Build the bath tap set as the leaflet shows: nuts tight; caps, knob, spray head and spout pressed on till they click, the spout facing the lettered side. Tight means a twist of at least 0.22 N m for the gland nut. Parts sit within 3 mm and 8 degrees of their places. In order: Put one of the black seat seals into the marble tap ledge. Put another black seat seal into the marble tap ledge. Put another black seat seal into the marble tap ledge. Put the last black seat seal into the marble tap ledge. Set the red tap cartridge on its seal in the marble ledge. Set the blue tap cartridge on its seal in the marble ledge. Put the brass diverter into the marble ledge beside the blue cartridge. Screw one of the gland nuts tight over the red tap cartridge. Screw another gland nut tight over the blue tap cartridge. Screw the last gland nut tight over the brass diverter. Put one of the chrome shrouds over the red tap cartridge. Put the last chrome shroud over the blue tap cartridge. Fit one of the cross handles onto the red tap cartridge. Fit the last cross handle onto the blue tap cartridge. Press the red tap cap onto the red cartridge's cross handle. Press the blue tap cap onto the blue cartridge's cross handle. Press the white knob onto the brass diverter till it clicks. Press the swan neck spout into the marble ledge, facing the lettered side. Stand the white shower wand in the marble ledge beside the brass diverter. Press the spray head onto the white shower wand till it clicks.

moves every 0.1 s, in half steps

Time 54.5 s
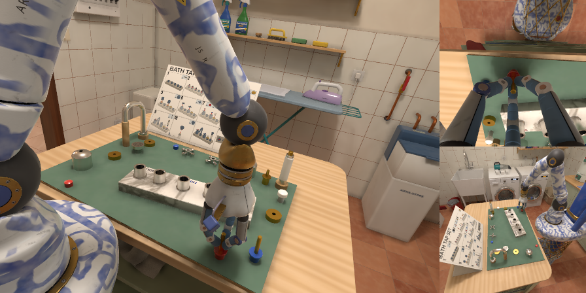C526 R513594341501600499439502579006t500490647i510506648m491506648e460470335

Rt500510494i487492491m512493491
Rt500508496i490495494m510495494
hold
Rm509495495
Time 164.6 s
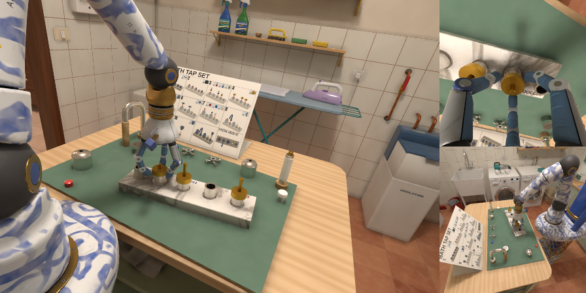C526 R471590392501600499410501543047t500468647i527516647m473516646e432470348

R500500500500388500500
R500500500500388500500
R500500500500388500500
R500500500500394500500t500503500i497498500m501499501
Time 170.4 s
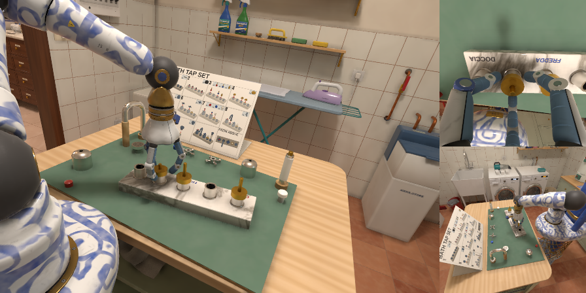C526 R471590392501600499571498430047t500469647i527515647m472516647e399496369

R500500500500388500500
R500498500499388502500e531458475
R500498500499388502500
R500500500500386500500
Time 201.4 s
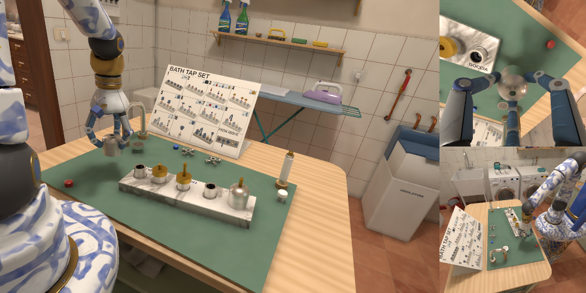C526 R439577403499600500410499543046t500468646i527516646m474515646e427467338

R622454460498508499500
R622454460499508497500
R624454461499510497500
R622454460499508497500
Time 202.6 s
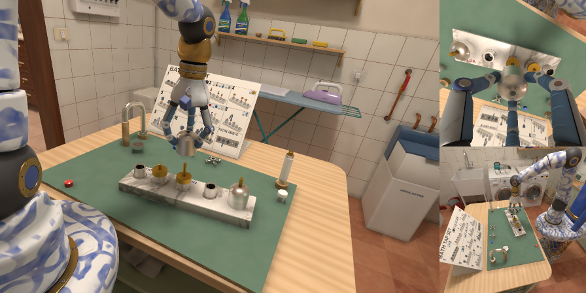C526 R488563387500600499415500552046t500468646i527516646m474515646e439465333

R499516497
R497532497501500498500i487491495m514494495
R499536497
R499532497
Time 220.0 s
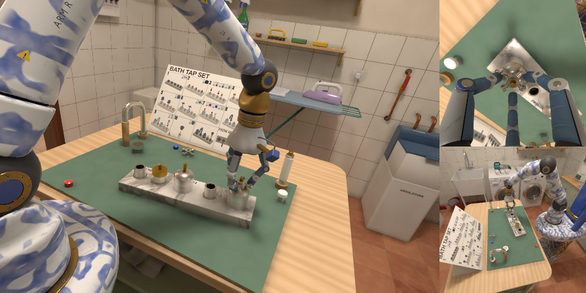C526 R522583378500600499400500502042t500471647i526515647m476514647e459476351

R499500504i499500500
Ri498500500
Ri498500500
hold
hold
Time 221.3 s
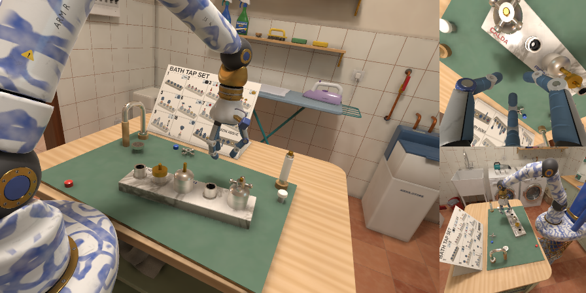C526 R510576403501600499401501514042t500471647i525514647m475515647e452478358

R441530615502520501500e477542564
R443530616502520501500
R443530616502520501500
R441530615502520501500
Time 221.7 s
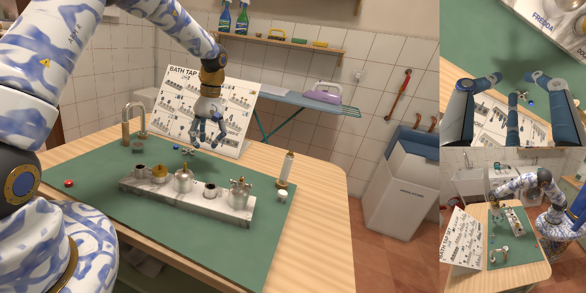C526 R499582424501600499404501527042t500471647i525514647m475515647e447488372

R443532610502516501500
R451534600503514499500
R462536576503510499500
R476534549
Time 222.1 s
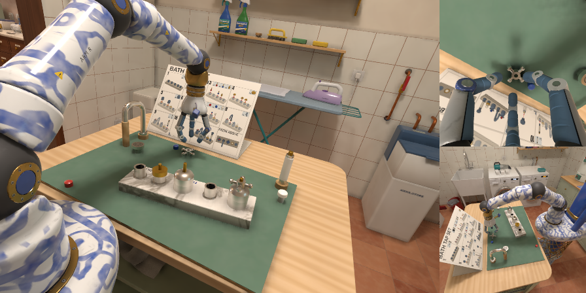C526 R487589446501600499407501538042t500471647i525514647m475515647e445501383

R488522523502502501500
R498508508
hold
hold
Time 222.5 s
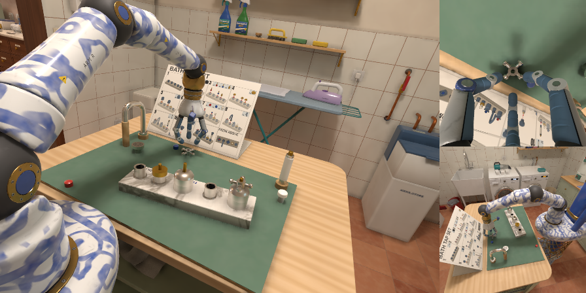C526 R484593451501600499408501539042t500471647i526514647m475515647e445504384

hold
R500524500502498501500e496510507
R500548500502496501500
R500556500
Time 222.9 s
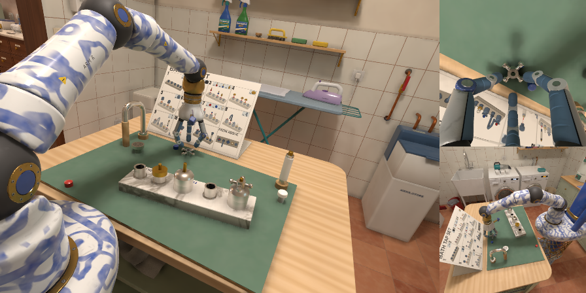C526 R485596451500600500408500539042t500471647i526514647m475515647e444506386

R500546500
R501526498
R500510500
hold
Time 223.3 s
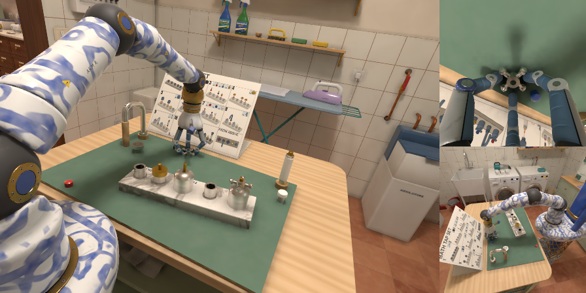C526 R484604451500600500407500538042t500471647i525514647m475515647e445508387

Rt500503500i497499500m502498500
Rt500509500i493496500m507496500
Rt500512500i489494500m510494500
Rt500512500i489494500m510494500
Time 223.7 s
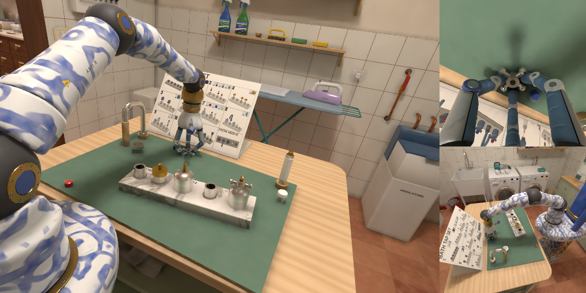C526 R484604451500600500407500538027t500480647i520511647m482511647e445508387

Rt500505500i495497500m505497500
Rt500498499i499499499m505497500
Rt500504498i494496497m503498498
Rt500508496i489494495m507496496
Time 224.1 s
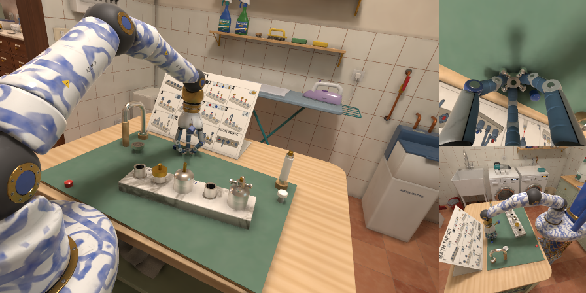C526 R484604451500600500407500538022t500481647i519511647m487508647e445508387

Rt500512496i486492494m508495494
Rt500510496
Ri489491494m504498498
Ri489490494
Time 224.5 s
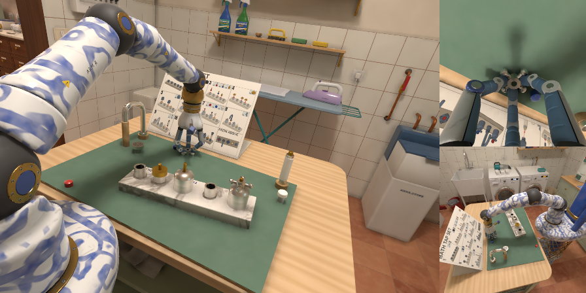C526 R484604450500600500407500538016t500484646i517512647m491505643e445508387

Ri490490494
R500500500
R500490500
R501476498
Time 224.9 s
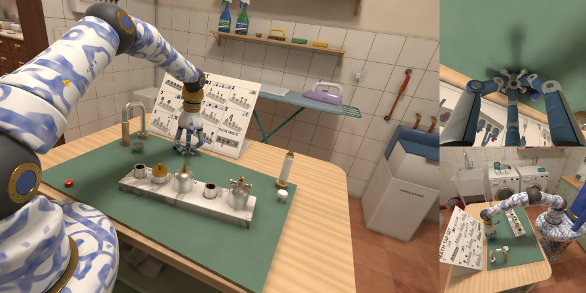C526 R484602451500600500407500538016t500484646i517512647m491505643e445508387

R501462490500498500500
R501454477500496500500i490489494
R501444452500492500500
R502438425500488500500
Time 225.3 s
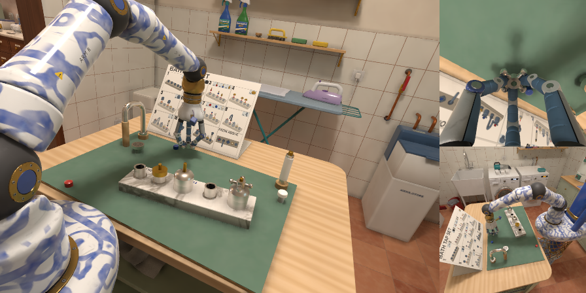C526 R485593444500600501406500534016t500483646i517511647m491505643e444500382

R502436404500482500500e481414435
R504440392498480499500i491488494
R503444387497478501500
R504444386497478501500
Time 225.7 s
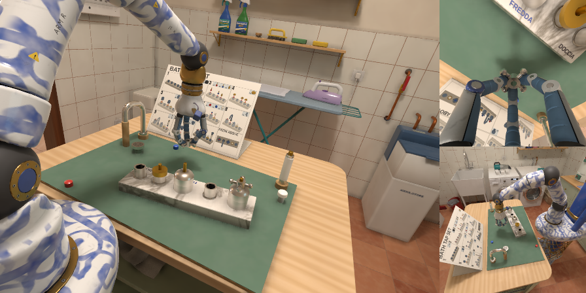C526 R485582425500600501402500522015t500483647i517511647m491505643e441482366

R504444386497478501500
R501444387496478499500
R503450389496480499500
R504458398497484501500
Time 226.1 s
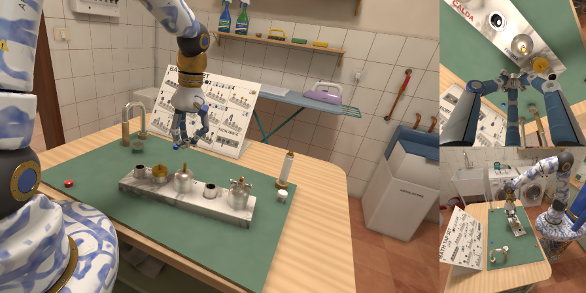C526 R486571402501600501400501507015t500483647i517511647m492505643e441469345

R503476419497490501500
R502494442497494501500
R502502469
hold
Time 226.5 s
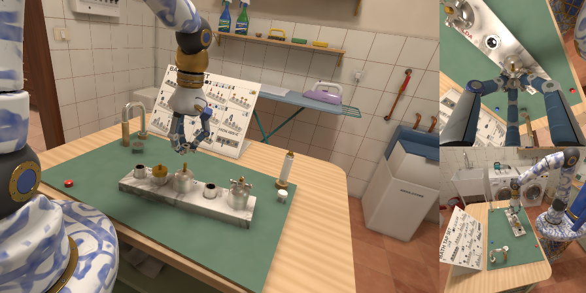C526 R487568389500600501400500501015t500483647i517511647m492505643e441465334

R501498498498500499500
hold
R500500500i491488494m503500499
R502502501
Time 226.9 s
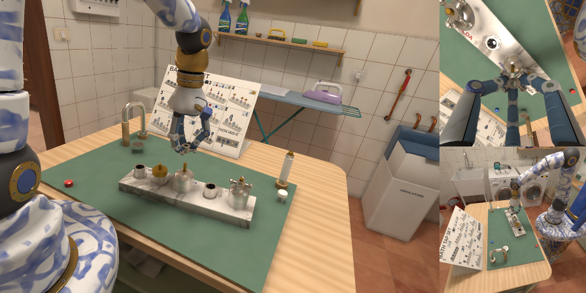C526 R487568388500600500400500501016t500483647i517511647m492505643e441465334

R502516501498508499500
R504528501498514499500
R504534501500512500500
R502534501500506500500
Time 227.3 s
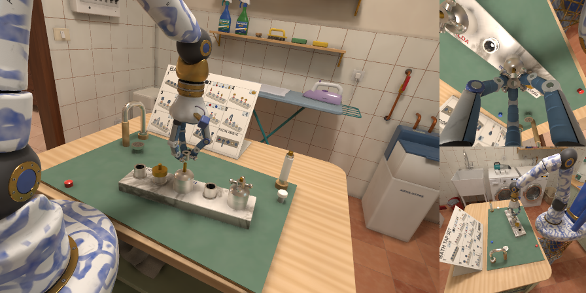C526 R488574389500600499400500508016t500483647i518510647m492506643e441466338

R501534498e498508525
R500536500
R500534500
R501530498m502498499
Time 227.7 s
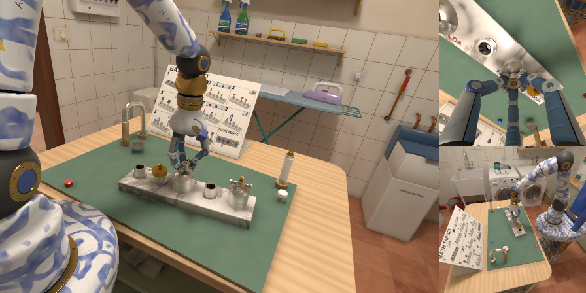C526 R488581389500600499400500509016t500483647i518510647m492506644e442468343

R501518498
hold
hold
Rt500507497i492492496m501499499
R500502500t500502499i498497499
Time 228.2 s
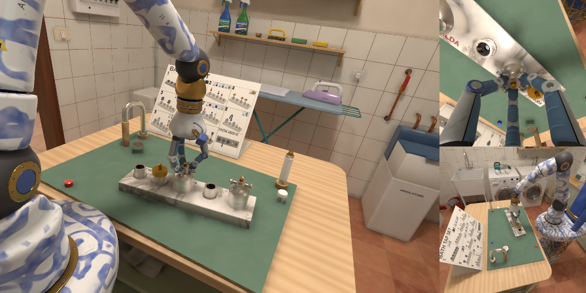C526 R487583389500600499400500509016t500483647i518511647m492506644e442469344

Rt500499500i501500500m499500500
Rt500499500i501500500m499501500
Rt500498500i502500500m498501500
Rt500497500i502500500m497502500
Rt500493500i505502500m493504501
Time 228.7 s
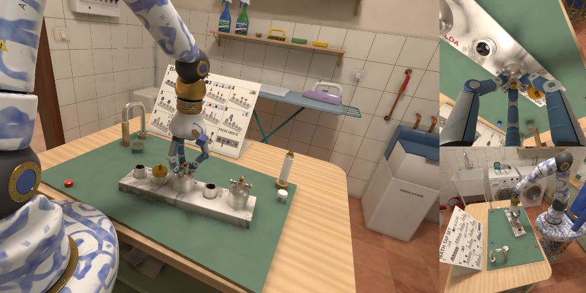C526 R487583389500600499400500509020t500481647i519512647m490507644e442469344

Rt500489500i509504500m488506502
Rt500489500i510504499m489506502
Rt500491500i509503500m492504502
Ri507502499
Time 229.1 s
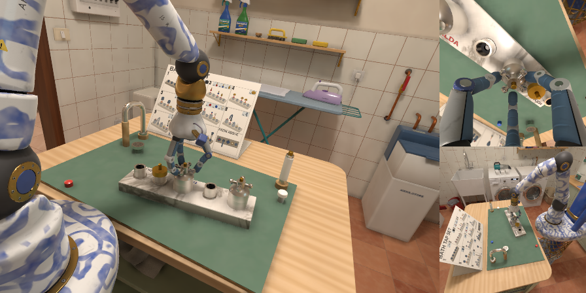C526 R487583389500600499400500509043t500469646i528517646m478513646e442469345

R499498502t500499500i501499500m497501501
Rt500503500i497498500
R499500504t500504500i497498500
Ri496498500
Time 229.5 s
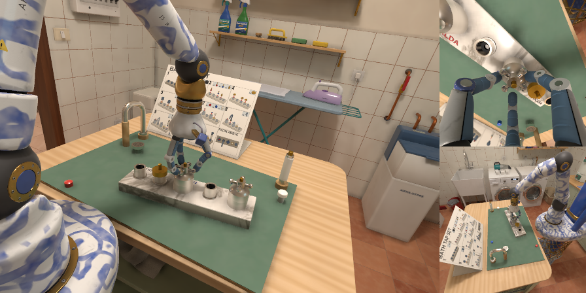C526 R487583389500600499400500509044t500470646i528516646m476514647e442469345

R499500504t500501500i499500500m501500500
Rt500504499i495497499m506497498
Rt500501500i499499500m500501500
Rt500502500i498499500m502499500
Rt500499501i500500501m497502501
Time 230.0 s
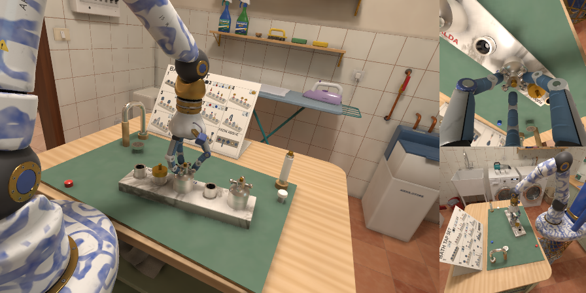C526 R487583390500600499400500509039t500473647i525514647m477514647e442469345

hold
Rm498501500
hold
R500496500
R500476500
R494456500500502500500t500504500i497498500m502498500
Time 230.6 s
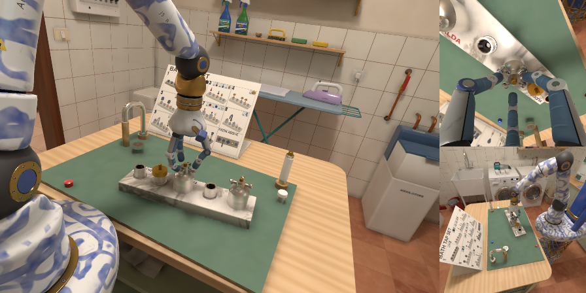C526 R487581390500600499400501509040t500472647i525514647m476514646e442469344

R465452499500504500500t500504499i495497499m504497499
R430460500500506500500t500512496i485492494m514492495
R401486499500508500500t500501500i499499500m501500500
R385510498500510500500t500507498i492496497m507496497
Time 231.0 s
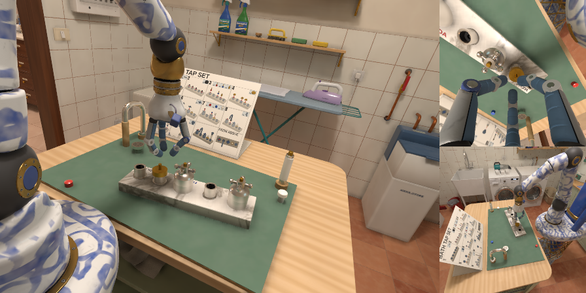C526 R474574389501600500401501513021t500481645i515509644m484509644e438465332

R379524498500512500500t500495502i506503503m495503503
R377528497499514502500m496502502
R377530497499514502500
R377530497499514502500
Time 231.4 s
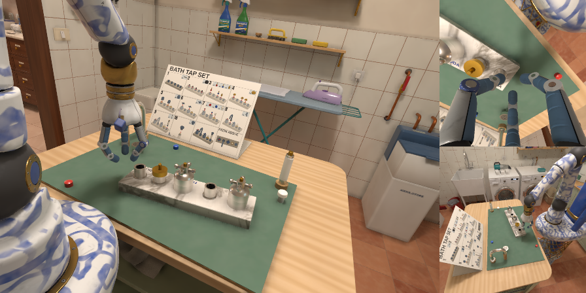C526 R449579389502600500403502522031t500476646i520511646m480512646e434464328

R377530497499514502500
R377532496499514502500
R383532497501512503500
R394534497501508503500e458510526
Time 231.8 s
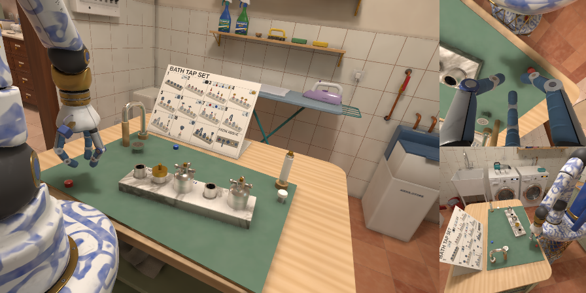C526 R421587388502600500405502532032t500476647i521512647m479512647e429465331

R418536499501506504500
R448534500
R477522501499502502500
hold
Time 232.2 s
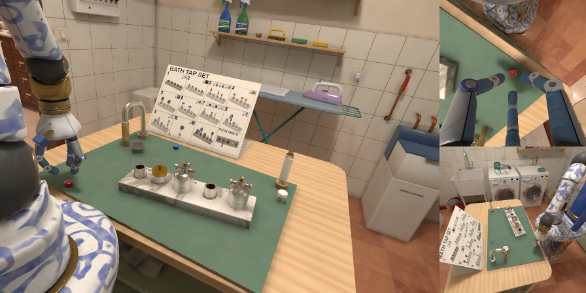C526 R412592388501600500406501534032t500476647i521512647m479512647e422467336

hold
hold
hold
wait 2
R499500502
